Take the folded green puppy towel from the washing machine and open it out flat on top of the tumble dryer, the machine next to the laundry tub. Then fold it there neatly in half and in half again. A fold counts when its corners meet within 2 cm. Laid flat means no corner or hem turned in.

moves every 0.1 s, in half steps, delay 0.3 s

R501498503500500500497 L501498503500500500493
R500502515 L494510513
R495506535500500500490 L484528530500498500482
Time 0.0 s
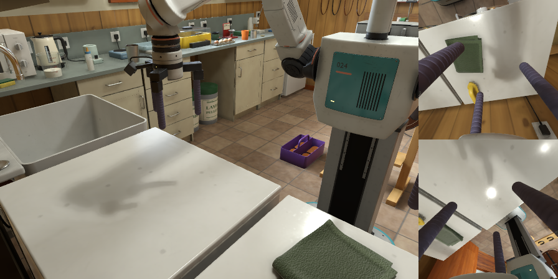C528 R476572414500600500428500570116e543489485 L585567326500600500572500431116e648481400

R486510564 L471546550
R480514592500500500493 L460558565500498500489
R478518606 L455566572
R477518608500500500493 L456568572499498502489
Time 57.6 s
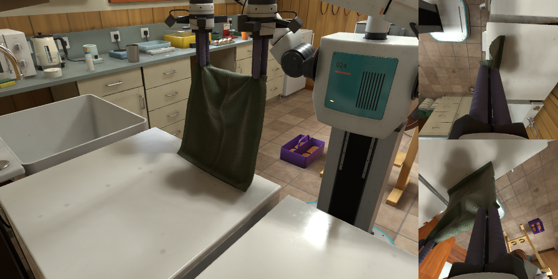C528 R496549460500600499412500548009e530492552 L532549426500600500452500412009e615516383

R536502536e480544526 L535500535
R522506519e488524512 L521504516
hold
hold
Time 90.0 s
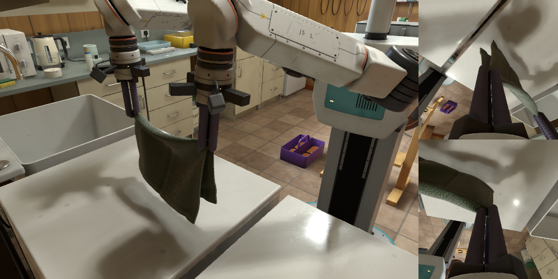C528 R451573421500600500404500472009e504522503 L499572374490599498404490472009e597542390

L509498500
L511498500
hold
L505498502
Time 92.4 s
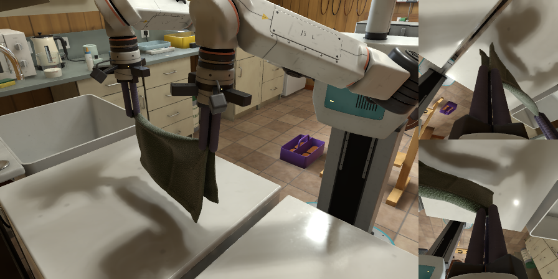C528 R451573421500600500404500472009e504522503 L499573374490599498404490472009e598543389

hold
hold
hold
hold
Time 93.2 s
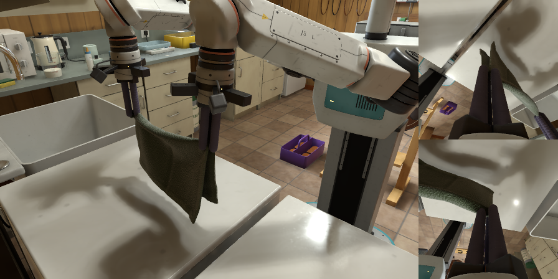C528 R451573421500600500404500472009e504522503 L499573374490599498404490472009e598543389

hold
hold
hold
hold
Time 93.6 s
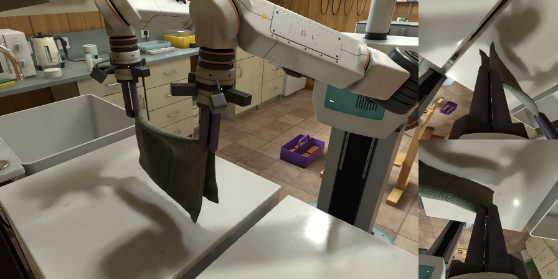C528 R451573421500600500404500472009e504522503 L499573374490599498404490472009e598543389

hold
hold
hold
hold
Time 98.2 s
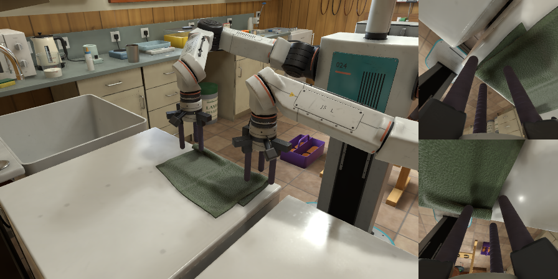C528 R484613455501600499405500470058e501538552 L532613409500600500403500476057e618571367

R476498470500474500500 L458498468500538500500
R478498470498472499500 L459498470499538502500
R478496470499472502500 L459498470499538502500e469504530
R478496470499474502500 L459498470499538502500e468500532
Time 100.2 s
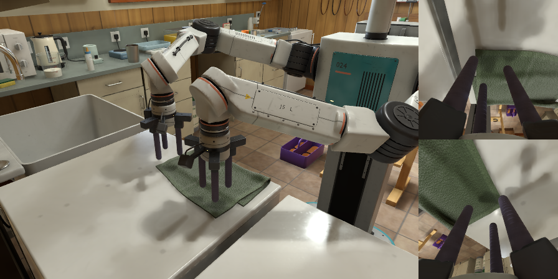C528 R467613435500600500437500422058e497538529 L503613389500600500415500553057e599570386

R506518501500500500485 L503518503499500502486
R510506493 L500506509
R513502491500500500490 L496500514500500500490
R513502491498500499490 L494500513500500500490
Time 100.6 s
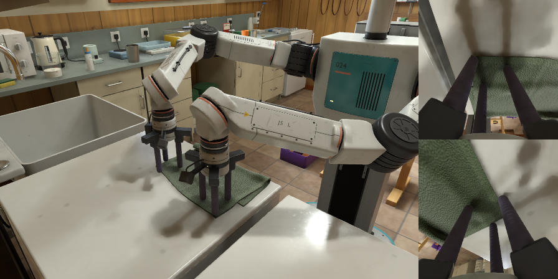C528 R467623435500600500437500422058e496542528 L503622389500600500415500553057e600577386

R514502489498500499490 L494498513500500500490
R514502489499500502490 L494500513500500500490
R513502491499500502490 L495500511500500500490
R509502495500500500490 L500498504500500500490
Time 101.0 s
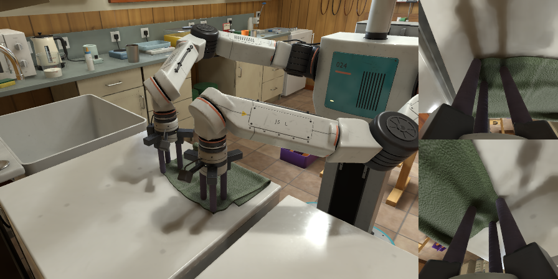C528 R469623433501600500437500422044e496542526 L501623392500600500415500553047e599577387

R505502498500500500490 L504498502500500500490
R503502499500500500490 L502500501500500500490
R502502501500500500490 L502500501500500500490
R502502501499500502490 L504498500500500500490
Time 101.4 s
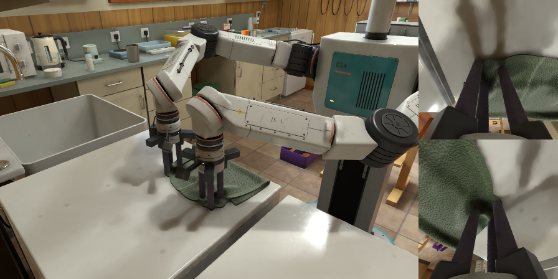C528 R471623431501600500437501422024e496541525 L500623394500600500415500553037e597576389

R502502501499502502493
R502502501500502500493 L503500499500500500490
R503502499500500500495 L502500501500500500490
R503502499500500500495 L502498501500500500491
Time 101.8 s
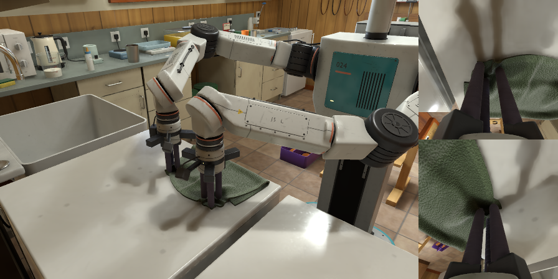C528 R471623431500600500437500422010e496541525 L500623394500600500415500553027e597576389

R502502501498500499495 L502500501499500502491
L503500499501500503495
R502502501499500502500 L504498500502500501495
L504500500500500500495
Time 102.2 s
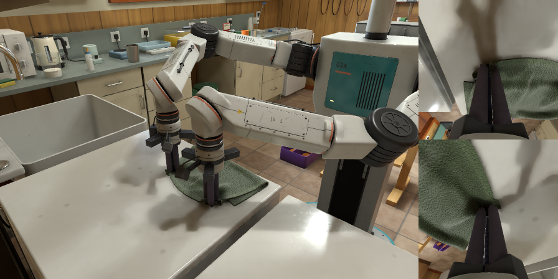C528 R471623431501600500437501422009e496541524 L500623394501600500415501553009e597575390

R504496502 L504494502e494504508
R505484504500496500500 L508482506500498500500
R507458508500492500500e501494507 L517458512
R514422513500490500500e505480513 L528422521500496500500
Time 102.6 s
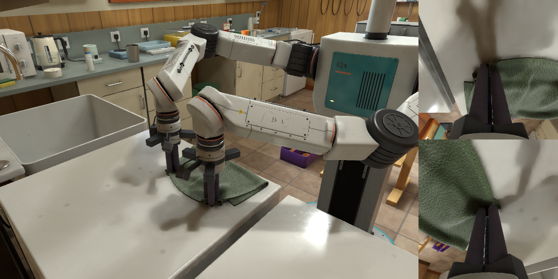C528 R471622431500600500437500422009e496541525 L500623394500600500415500553009e597576389

R520400520500486500500e508470517 L535400529
R521394522502484501500e510466516 L538394532501496498500
R521398522502486501500e511464514 L536396532501496498500
R523400526503490499500e512466517 L536400532501496498500e514412484
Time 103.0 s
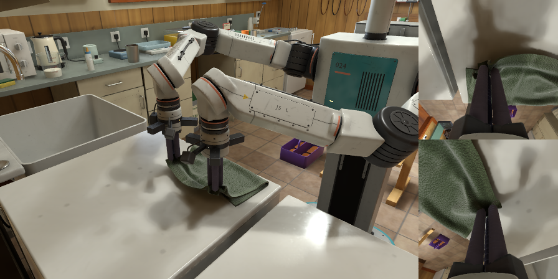C528 R472611433500600499442500418009e496538528 L504611397499600500414500551009e599573386

R530400531501494498500 L539400535
R538402537501496498500 L544400539
R541404540 L545402542e515426500
R542406543 L544404544e515430507
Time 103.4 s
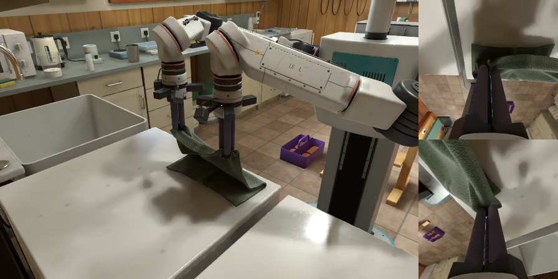C528 R477588439500600499450499413009e499531534 L511589404500600499413500549009e602557381

R544408544 L544406544e515426511
R546408545 L546406545e518422515
R551410547 L548412548e522428514
R557418554 L555420553e525434513
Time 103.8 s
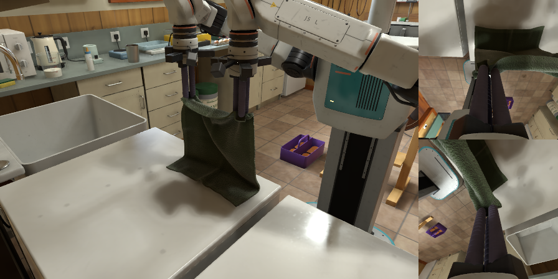C528 R485568448500600499451499413009e504523542 L521568414500600499413500549009e607539380

R562434563 L562434561e528442511
R567454570 L570454569e528454506
R563474564 L562474563e521470503
R544492544 L542494543
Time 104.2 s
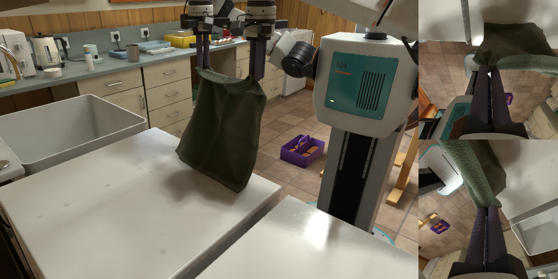C528 R497549459500600499451499413009e510515551 L532549425500600499413500549009e612522382

R523502521503500499500 L523504521
R511502505 L508504506
hold
L504498500
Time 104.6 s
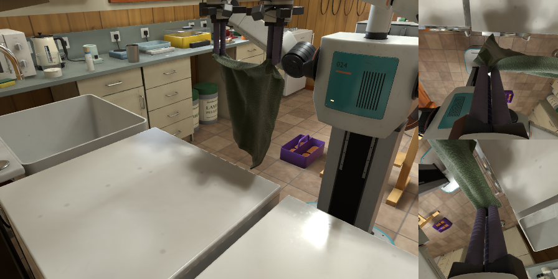C528 R508545471500600499451499413009e515516562 L543545437500600499413500549009e617514382

hold
hold
hold
R504500502 L504500500
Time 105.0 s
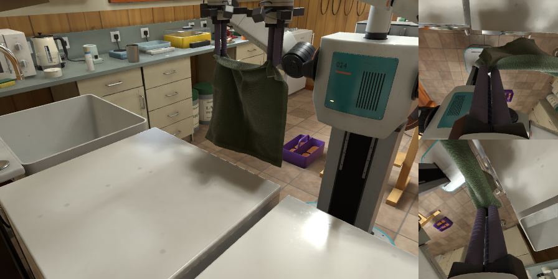C528 R508545471500600500451500413009e515516563 L543545437501600500413501549009e618514382

hold
hold
hold
hold
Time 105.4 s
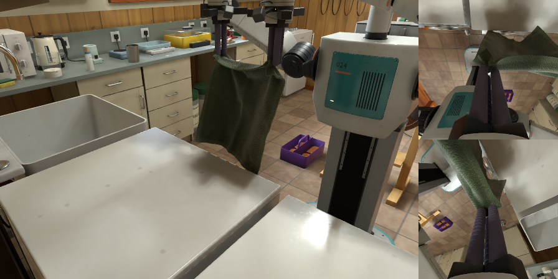C528 R508546471500600500451500413009e515516563 L544545437500600500413500549009e618514382

hold
hold
hold
hold
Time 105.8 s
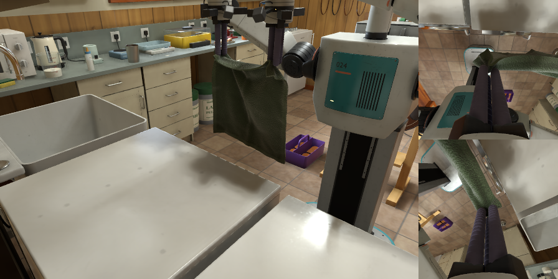C528 R508546471500600500451500413009e515516563 L544545437500600500413500549009e618514382

hold
hold
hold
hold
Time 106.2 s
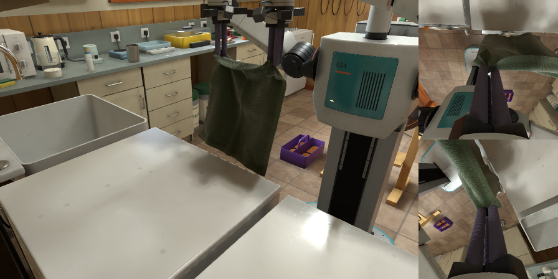C528 R508546471500600500451500413009e515516563 L544545437500600500413500549009e618514382

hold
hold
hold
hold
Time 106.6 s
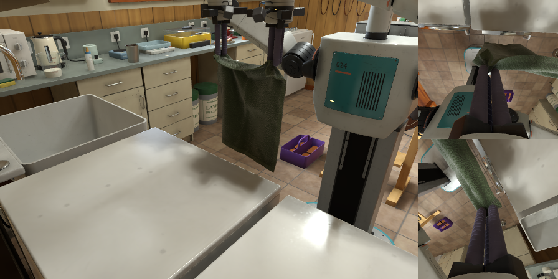C528 R508546471500600500451500413009e515516563 L544545437500600500413500549009e618514382

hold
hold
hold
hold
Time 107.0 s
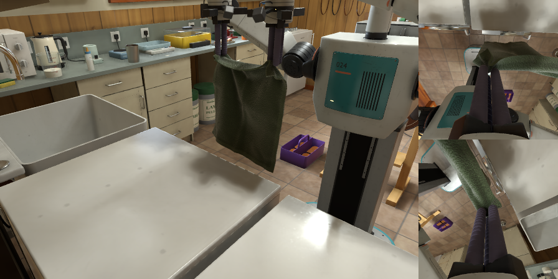C528 R508546471500600500451500413009e515516563 L544545437500600500413500549009e618514382

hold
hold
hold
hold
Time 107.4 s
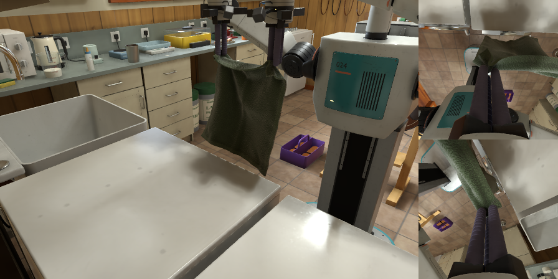C528 R508546471500600500451500413009e515516563 L544545437500600500413500549009e618514382

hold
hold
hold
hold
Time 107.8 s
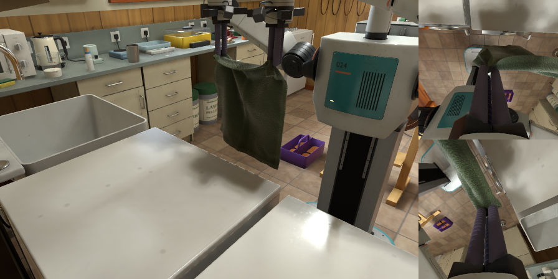C528 R508546471500600500451500413009e515516563 L544545437500600500413500549009e618514382

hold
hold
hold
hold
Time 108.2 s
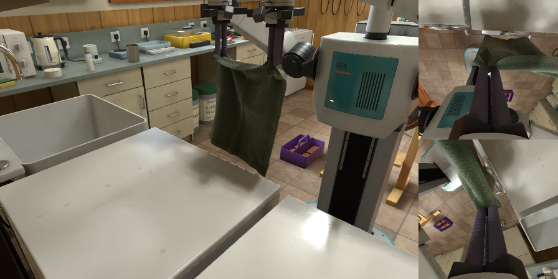C528 R508546471500600500451500413009e515516563 L544545437500600500413500549009e618514382

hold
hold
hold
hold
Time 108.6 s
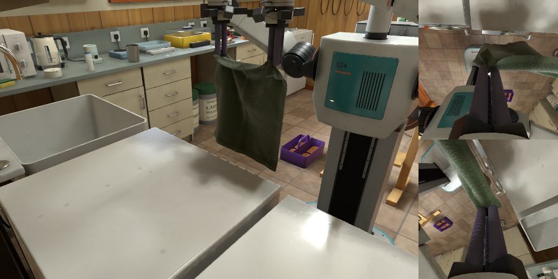C528 R508546471500600500451500413009e515516563 L544545437500600500413500549009e618514382

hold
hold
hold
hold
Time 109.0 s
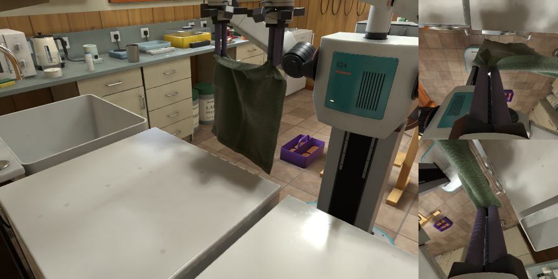C528 R508546471500600500451500413009e515516563 L544545437500600500413500549009e618514382

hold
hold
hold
R501512498 L501512498
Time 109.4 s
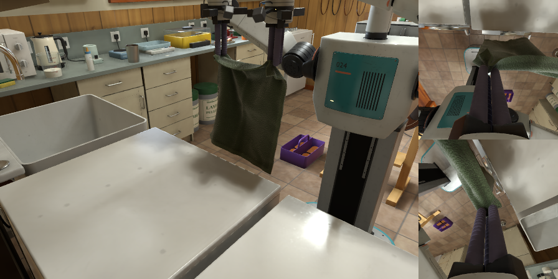C528 R508546471500600500451500413009e515516563 L544545437500600500413500549009e618514382

R495528491 L495530491
R478550475 L480550476
R462562457 L462562457e476564480
R445546438 L443546437e471560491
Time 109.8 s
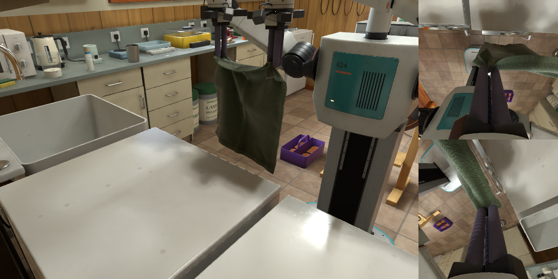C528 R508548471500600500451500413009e515517563 L543548437500600500413500549009e618515382

R433520426 L433522426e471540507
R430506422e476494421 L432508423
R430504422 L430506422e471512524
R429506424 L429506424498500504500
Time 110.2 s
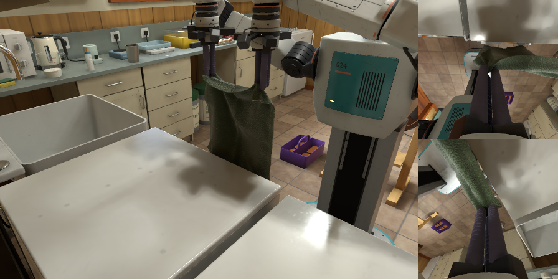C528 R497559460501600501451501413009e510519556 L532559426501600500413501549009e613526379

R431508425 L430508427
R431518425 L433520426499500506500
R433532426e486522410 L434532427498500510500e458546534
R438546428e484534414 L437546430496500514500e464554526
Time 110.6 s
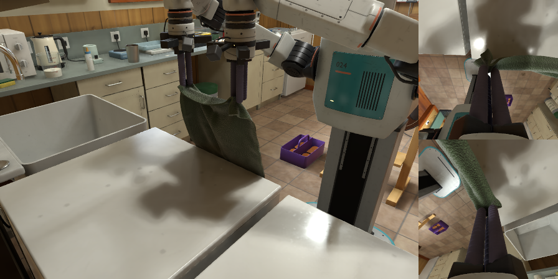C528 R481561443501600501451501413009e506517538 L516561409501600501413501549009e607529384

R442558434e487538417 L441558436497500516500e473552516
R444564440e491542422 L446564440496500518500e481548509
R448570441e494548421 L449570442496500518500e489546506
R450574445496500505500 L450574447497500521500e495546498
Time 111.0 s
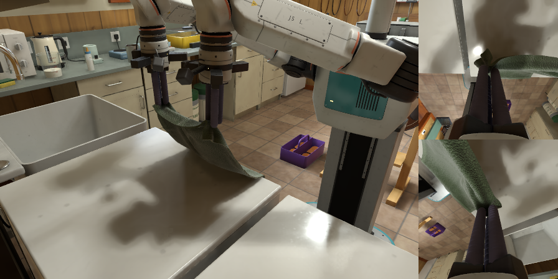C528 R466570427501600501451501413009e503521519 L501570393495600500413495548009e598538391

R454578446 L451578447496500523500e500550491
R455580449496500505500 L455578449494500524500e501550487
R456582452 L458580452494498524500e503552488
R462580457495500506500 L462578459495498522500
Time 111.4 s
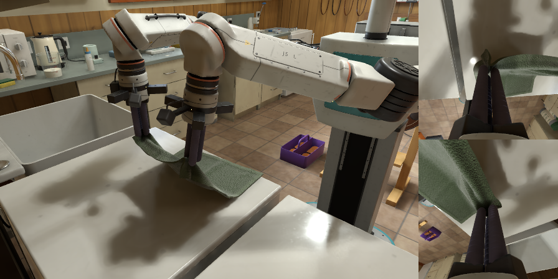C528 R453587415501600500451500413009e501530503 L489588380482598499414485549009e595548391

R469576462494500508500 L468576464495500520500
R474572471493500510500 L474572471494500517500
R479568478493500510500 L480568476495500515500
R487548485494500508500 L488548483497500512500
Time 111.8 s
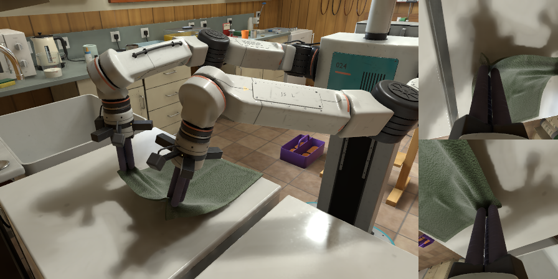C528 R444607404498600498451497413009e503542488 L479607370468595495416474549009e596559388

R495526491496500505500 L495526491499500508500e498526505
R502508496 L501508498
L504500500499500502500
R504496502 L504496500
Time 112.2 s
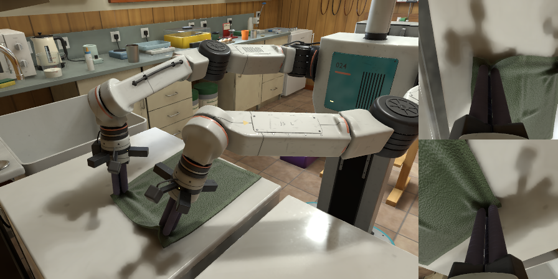C528 R439620400493600494452491413009e504550482 L474620365460591493419468550009e598567387

hold
hold
hold
R502496501499500502508 L504496500499500502504
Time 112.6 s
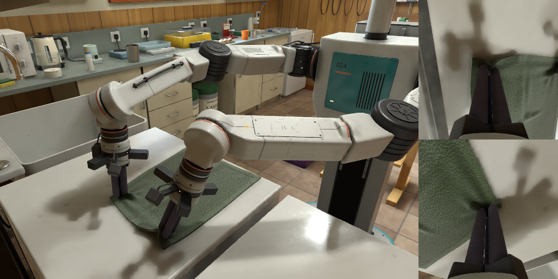C528 R439621399492600494452491413009e504551482 L474621365459591493420467550009e598569386

R496498500497500503517 L504496500499500502510
R488500501496500505500 L506494496
R483500503495500506530 L504490495499500502516
R482488505495500506500 L504480495
R485474504495500506513 L506470496500500500515
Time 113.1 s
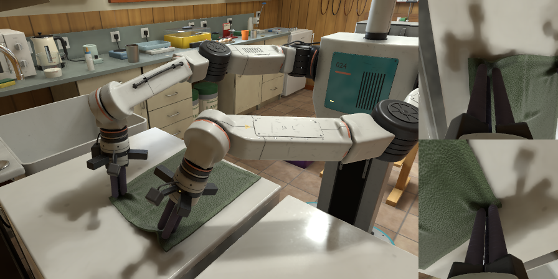C528 R438621399492599493452490413015e504551482 L474621365458590492420467550019e598569386

R491452505 L511452500501498498500
R498438510499504502504e505486498 L516442507502494496506
R512444523500514500500e494482517 L528452515506484492500
R523464537502522496500 L540468523508472486500
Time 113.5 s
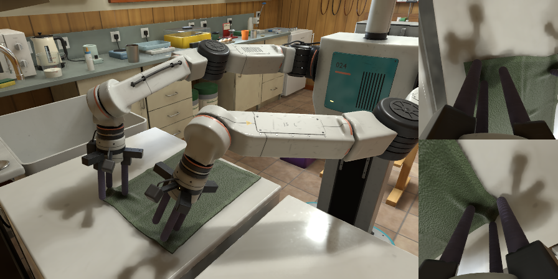C528 R433619400487599489452484413055e503550484 L474617363458590492420467550048e599567385

R527478543503526493500 L543480530509468484500
R529484544503528493500 L545484531511468485503e497494503
R529488542501528492500 L546490529511466485500
R530486540501528492503 L544492529511466485500
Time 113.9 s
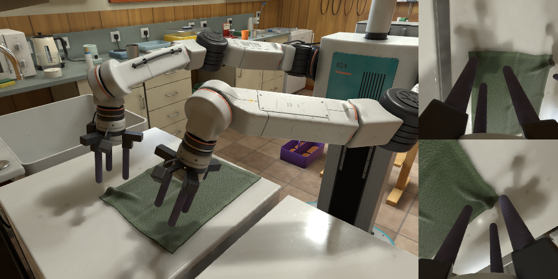C528 R435609404487599490444484418059e501544491 L479608367465593491412470538054e599561384

R529486542504528491500 L544490529511466485500
R529488542504526491500 L546490529511466485504
R529488542503526493500e496494529 L546490529511468485500
R528486541503528493500 L543490530512468483500
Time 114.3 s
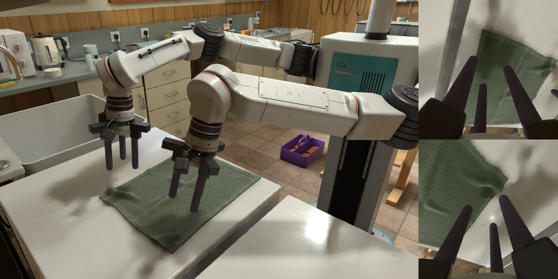C528 R440606413490599494427489433059e499538501 L488605373477597491403478512057e601559383

R528488541504528491500 L543488530512466483500e491490511
R528486539503526493500 L542490528511468485500e493492506
R523490532502520495500 L534494522508476488500e495494506
R515492520502512495500 L525494513506484492503
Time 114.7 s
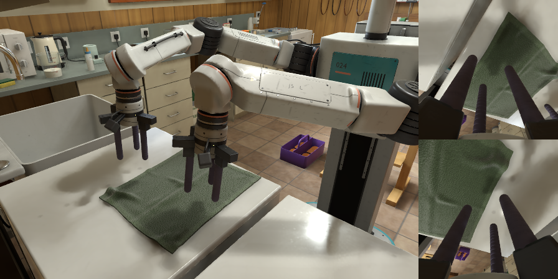C528 R446604423495600498414495450062e498535510 L497603379490599494402489485061e601556382

R508496510502506496500 L514496508
hold
hold
L504498500500500500500
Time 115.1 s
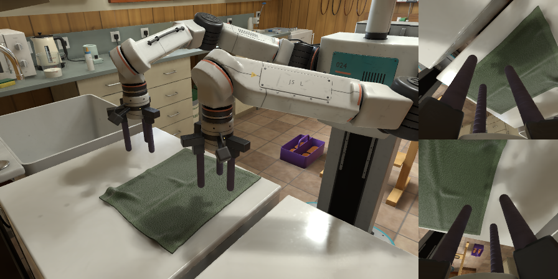C528 R451602430500600500407500463062e499532516 L504602384499600499406499466064e602554381

hold
R503496499
hold
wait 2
R504526506501498503500 L508526506499500497500
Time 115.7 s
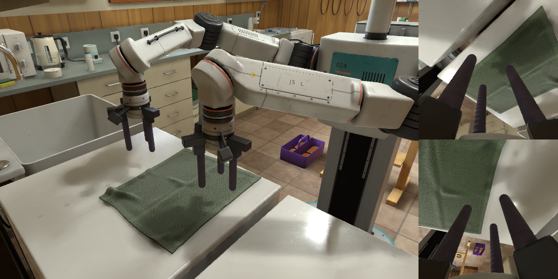C528 R451602430500600500407500464062e499532516 L505602384500600500406500466064e602554381

R506556511502498505500 L513556510495500496497
R506568511504498506500 L515566511495500496500e498540499
R505558509504498506500e496516494 L516560509497500497500e497540501
R504534506e494518495 L511534505499500497500
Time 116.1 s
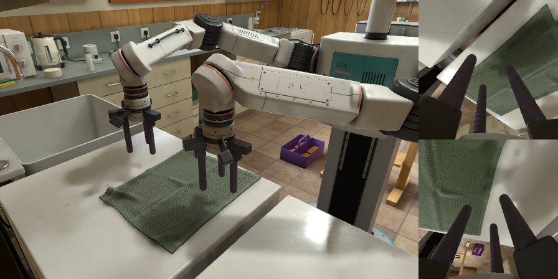C528 R451606431499600501407499463062e498532517 L506606385502600499406501466064e602555381

L507508503
hold
R504496500
hold
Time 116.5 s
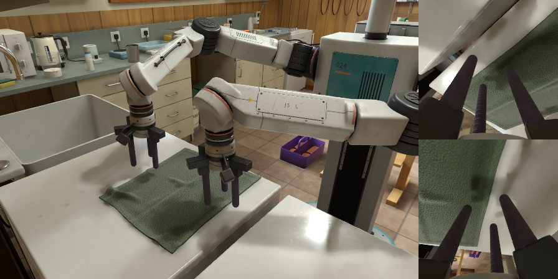C528 R451617432496600503407497462062e497536518 L507617387504600497406503466061e603561380

hold
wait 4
R503496499
hold
hold
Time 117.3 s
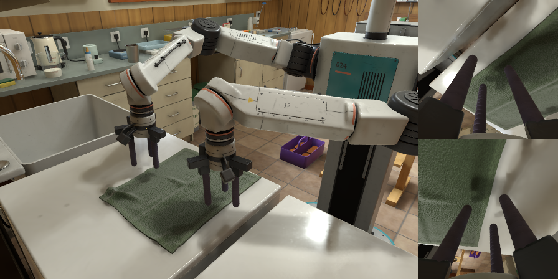C528 R451617432496600503407497463062e497537518 L508617387504600497406503466061e603561379

hold
R502510501 L502510501
R502522501 L502522501
R502526501 L504526502
R503522499 L504524500
R504512500 L504512500
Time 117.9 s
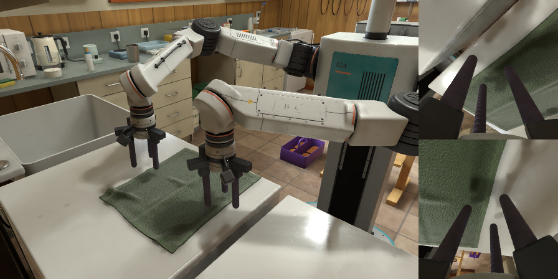C528 R451619432496600503407497463062e497537518 L507619387504600497406503466061e603562380

R504502500500500500490 L502502501499500502490
R504502500500500500490
R505502498500500500490 L498500504500500500490
R508500497500500500490 L498500505
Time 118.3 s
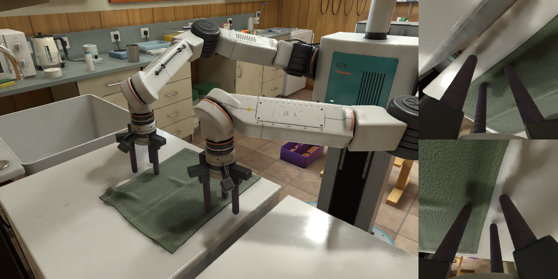C528 R451623432496600503407497462062e496539517 L507623387504600497406503466061e603564379

R509500495500500500490 L498502505500500500490
R509502495500500500490 L498502505500500500490
R509502495500500500490 L498500505500500500490
R508502497502500501490 L498500505500500500490
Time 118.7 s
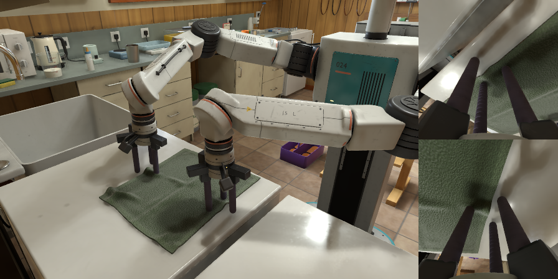C528 R452623431496600503407498462052e497539517 L507623388504600497406502466046e603564380

R508500497502500501490 L498502504500500500490
R505500498500500500490 L498502504500500500490e490512513
R504502500500500500490 L502500501500500500490
R502502501500500500490
